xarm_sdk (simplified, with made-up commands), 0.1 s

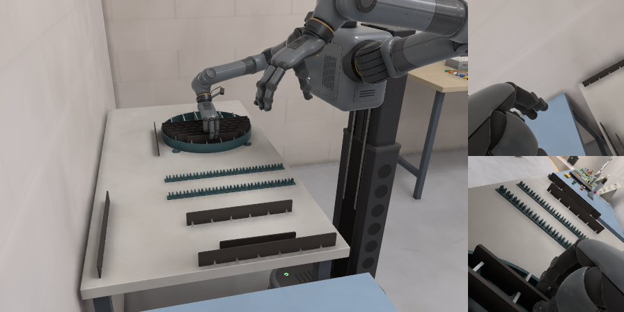R 423 -325 67, -1 4 -100, 6 100 4, 8, tips 16 35 123, 25 60 125, 6 59 124, -13 42 58. L 469 415 454, 0 1 -100, -100 -9 -1, 96, tips 17 13 122, 29 -106 123, 6 -107 125, -18 -107 121. Base. Camera 850 1177 725, -29 -85 -44, -94 33 0
right.set_servo_cartesian([422.7, -324.6, 66.7, 177.5, -0.5, 176.5])
right.set_gripper_position(70)
right.move_thumb(16.1, 34.9, 123.3)
right.move_index(24.6, 59.6, 124.5)
right.move_middle(5.6, 58.9, 124.5)
right.move_ring(-13.4, 41.8, 57.6)
left.set_servo_cartesian([469.2, 415.3, 453.9, -179.7, 0.3, -85.0])
left.set_gripper_position(850)
left.move_thumb(16.9, 12.6, 122.0)
left.move_index(29.1, -106.0, 123.5)
left.move_middle(5.6, -106.9, 124.6)
left.move_ring(-18.0, -107.0, 121.0)
base.move(0.0, 0.0, 0.0)

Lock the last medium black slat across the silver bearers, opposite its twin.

right.set_servo_cartesian([422.8, -324.6, 73.6, 177.5, -0.5, 176.5])
right.set_gripper_position(82)
right.move_thumb(16.1, 34.4, 123.3)
right.move_index(24.4, 59.4, 124.5)
right.move_middle(5.6, 59.5, 124.5)
right.move_ring(-13.4, 40.8, 62.1)
left.set_servo_cartesian([469.3, 415.4, 453.9, -179.7, 0.3, -85.0])
